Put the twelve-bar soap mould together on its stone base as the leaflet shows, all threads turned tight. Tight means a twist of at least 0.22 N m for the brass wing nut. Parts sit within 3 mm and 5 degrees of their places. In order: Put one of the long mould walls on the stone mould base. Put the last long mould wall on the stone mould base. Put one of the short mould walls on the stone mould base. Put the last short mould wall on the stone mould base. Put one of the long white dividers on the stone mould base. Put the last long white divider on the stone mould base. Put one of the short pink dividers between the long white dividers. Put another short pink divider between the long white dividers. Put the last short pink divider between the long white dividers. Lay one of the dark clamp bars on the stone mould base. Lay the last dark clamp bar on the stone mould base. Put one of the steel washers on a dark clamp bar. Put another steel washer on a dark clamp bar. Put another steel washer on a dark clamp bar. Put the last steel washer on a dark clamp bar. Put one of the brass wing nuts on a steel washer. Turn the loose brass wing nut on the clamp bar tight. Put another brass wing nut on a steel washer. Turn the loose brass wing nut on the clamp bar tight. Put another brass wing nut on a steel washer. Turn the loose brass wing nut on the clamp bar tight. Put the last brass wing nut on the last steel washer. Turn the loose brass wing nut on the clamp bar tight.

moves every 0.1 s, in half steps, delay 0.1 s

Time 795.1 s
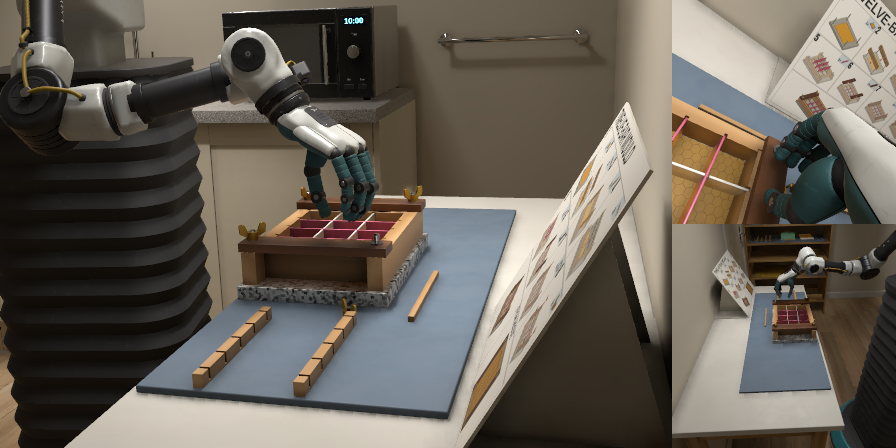C515 R498567525503600499592497462030t514524624i521570625m504569625r488570622l472572609e396533551

R503500458499462498500
R503500458499464498500
R503502458501464497500
R501504459501464497500
R502508461499464498500
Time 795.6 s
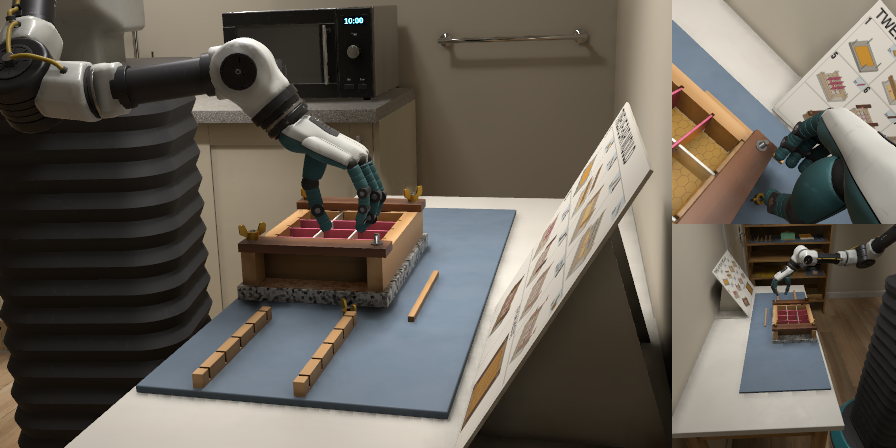C515 R498569513504600500600496497030t514524624i521570625m504569625r488570622l472572609e397521539

R500524468499468498500
R501542476499476498500
R500554489499486498500
R500552500
R499532503
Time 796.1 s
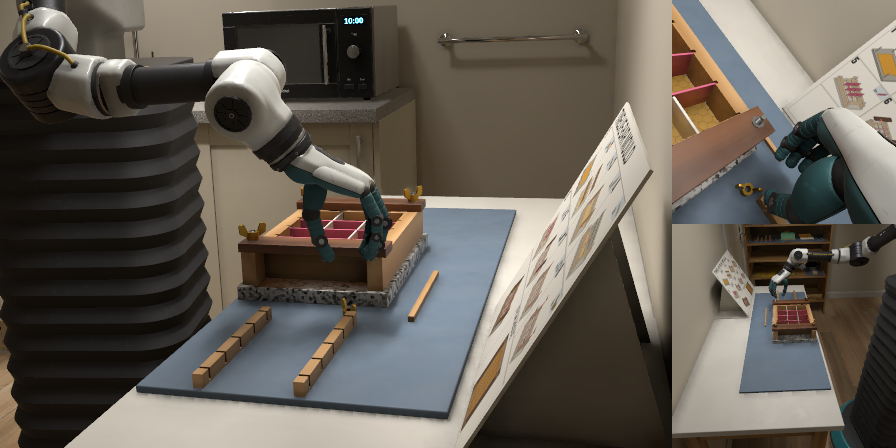C515 R499577506506600501598494517030t514524624i521570625m504569625r488570622l472572609e404521540

hold
hold
R497496503
hold
R499506503500504500500
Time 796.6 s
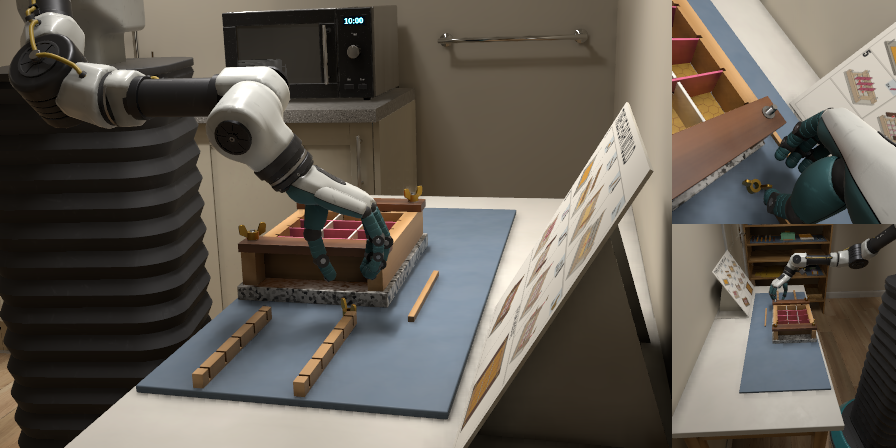C515 R499581506506600501598494517030t514524624i521570625m504569625r488570622l472572609e406523542

R496522501500510500500
R497538503500512500500t501501500i500499500r500495500l500496500
R497542503t501506499i500496499m500499500
R499540503t500504500i500495500m500496500
R499536503t500502500i500498500m500499500
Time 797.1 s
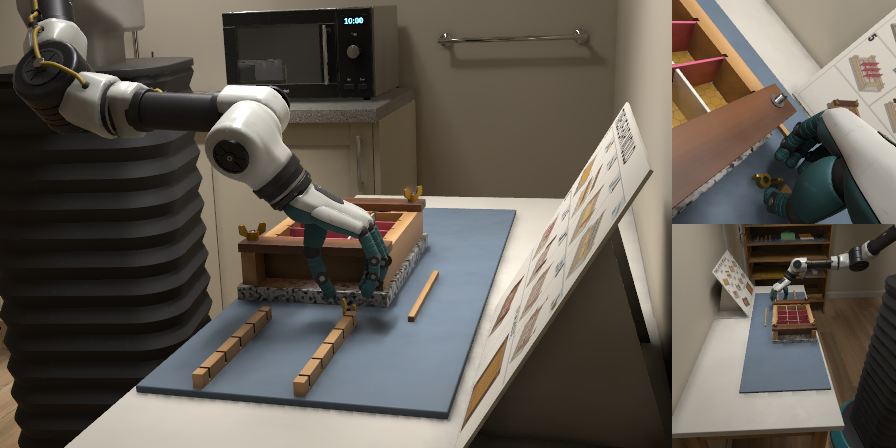C515 R498589506506600501599494511026t515527624i521567625m504569625r488566622l472568609e407526545

R499526503t500506499i500497499m500498499r500497500l500496500
R499512503t500503500i500495500m500495500r500494500l500495500
Rt500502501i500497501m500496501r500494500l500495500
Rt500502501i500497501m500496501r500494500l500495500
Rt500503501i500495500m500495500r500494499l500495500
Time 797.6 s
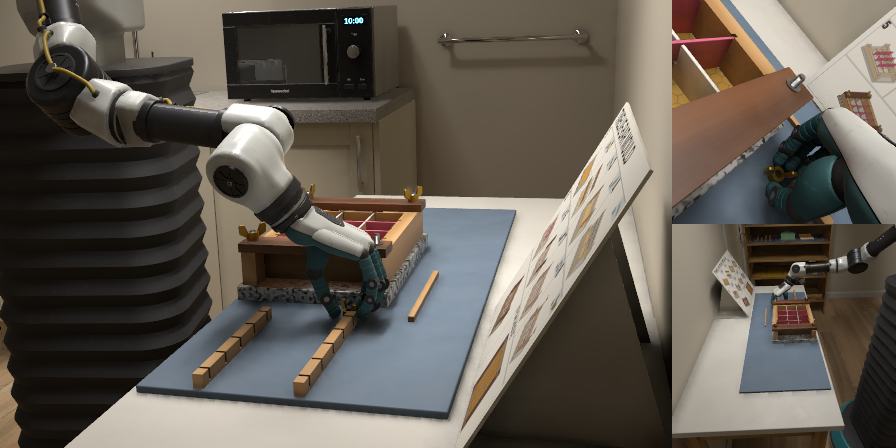C515 R498594506506600501599494511017t515531624i521562626m504563626r488560622l472563609e409527547

Rt500505500i500493500m500494500r500499499l501495500
Rt500507500i500494500m500494500l501495500
Rt499503499i500499499m500494499l500495500
Rm500494499l500496500
Rt500507498i500495499m500499499l500496500
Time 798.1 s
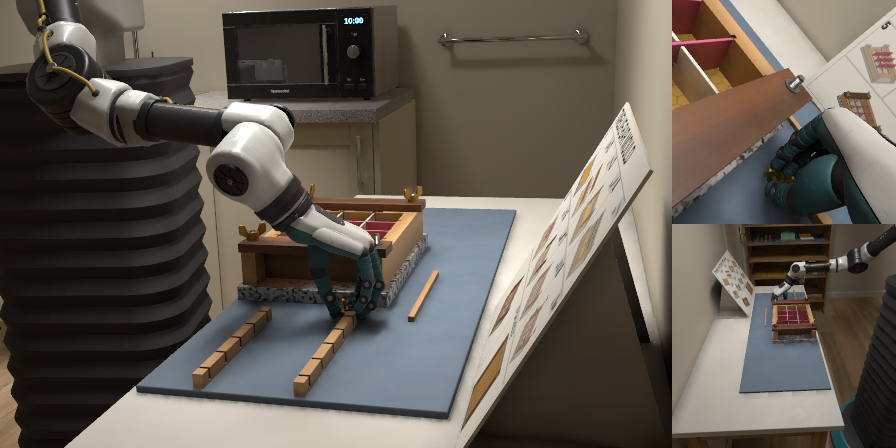C515 R498593506506600501599494511010t516531625i521557626m504555626r487560622l472554609e409527547

Rt500513497i500492499m500499499r500498499
Rt501519495i500490498m500498499
Rt501520494m500497498
R499500503i499491496m500496498r500497499
R500486504
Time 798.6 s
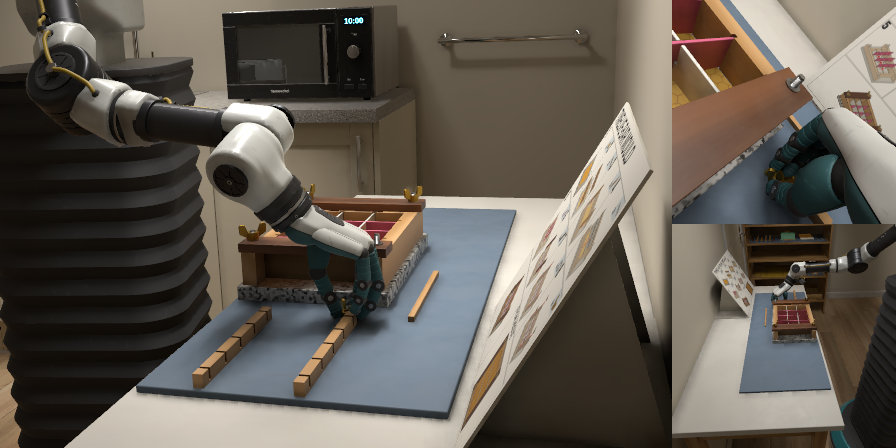C515 R498593506506600501599494511007t516533625i522555626m504555626r487560622l472551609e409527547

R499466503
R499440503t501514496
R497422503t501512497i499491497r501500500
R497414503
R499414503
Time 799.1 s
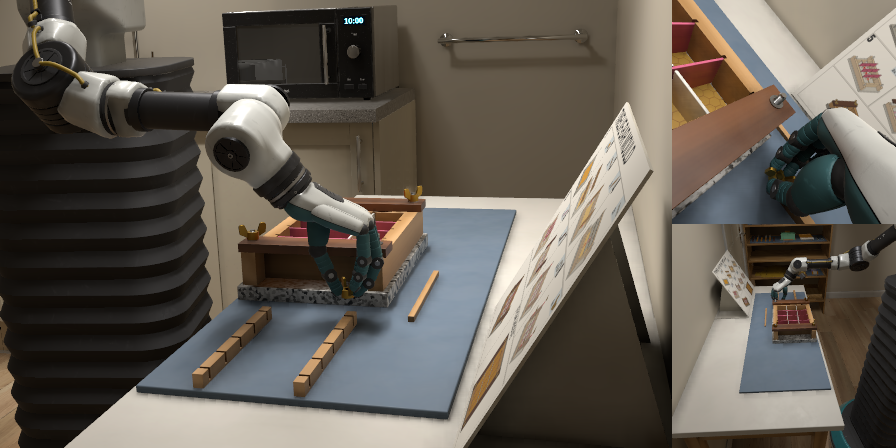C515 R499584506506600501599494511007t515534625i521556626m503556626r488557621l472551609e405524543

R499426503
R499446503
R499468503
hold
hold
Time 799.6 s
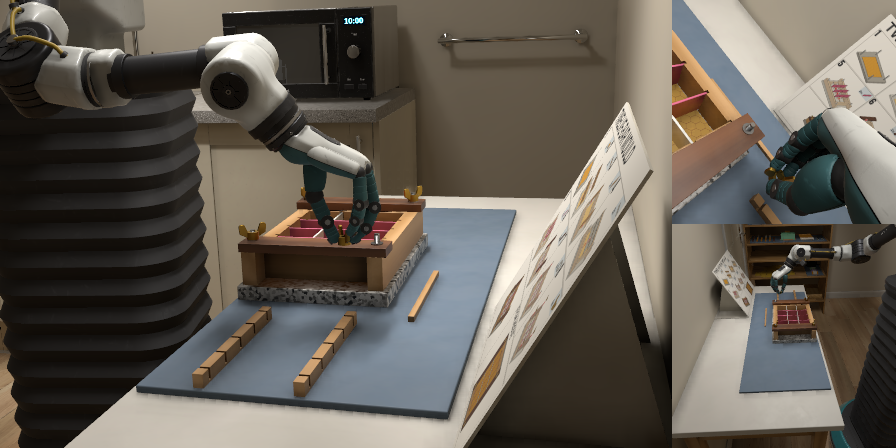C515 R498569506506600501599494511007t515534625i521556626m503556625r488558621l472551609e400518537

hold
R505496509500492500500
R511494517500480500500
R516492526500470500500
R517492528500466500500
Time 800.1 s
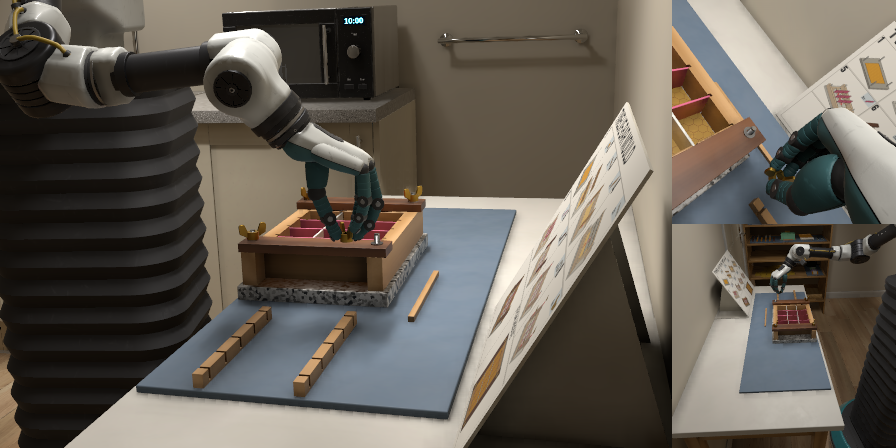C515 R500569508506600501598494520007t515534625i521556626m503556625r488558621l472551609e404519538

R518490530500462500500
R518490530500462500500
R518490530500462500500
R518490530501462502500
R518490530501462502500
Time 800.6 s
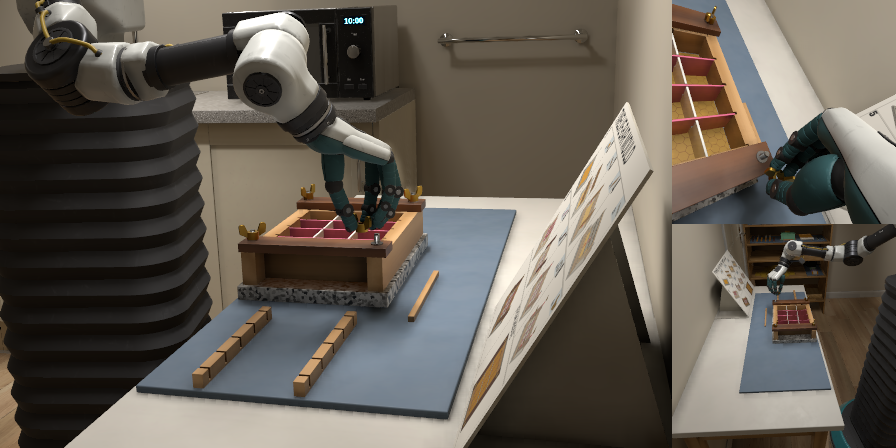C515 R505567515505600503586494550007t515534625i521556626m503556625r488558621l472551609e417518542

R518492530500464500500
R513502523500472500500
R508512516500482500500
R502510510500490500500
hold
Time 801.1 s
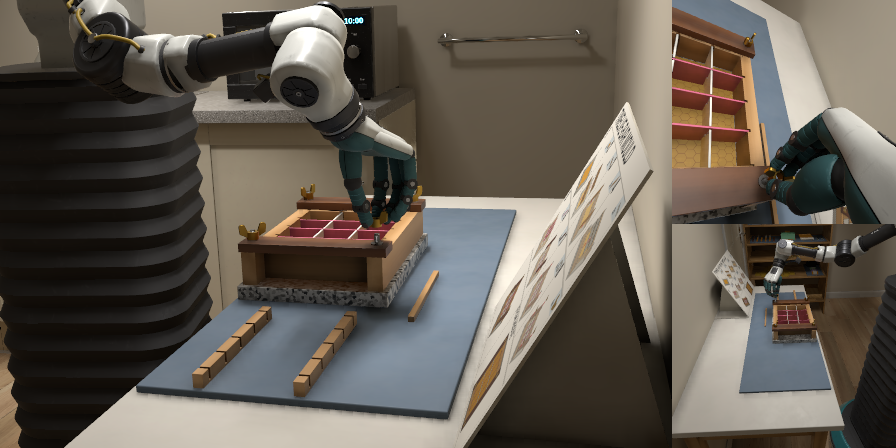C515 R509569520504600505572494569007t515534625i521556626m503556625r488558621l472551609e428516546

R496496501500500500500
Ri499490496m501497499
hold
R499496503
R499498503
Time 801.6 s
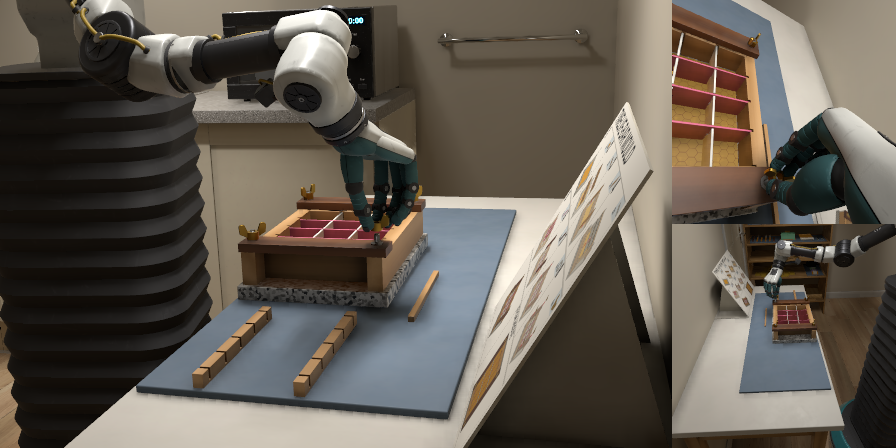C515 R508569520504600505572494570007t515534625i521555626m504556626r488558621l472551609e428516546

R497500503
R496502501
R496504501
R497504503
R497502503
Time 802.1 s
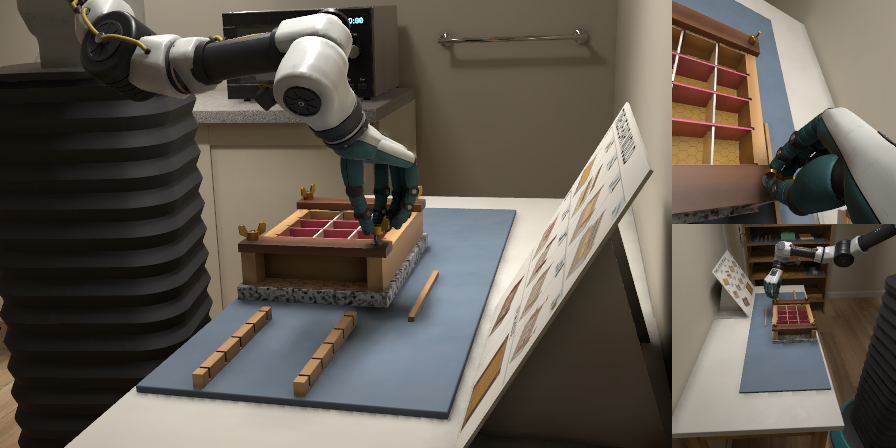C515 R508570520504600505572494570007t515534625i521555626m504556626r488558621l472551609e429516546

R497504503
R499502503
hold
hold
R497496503
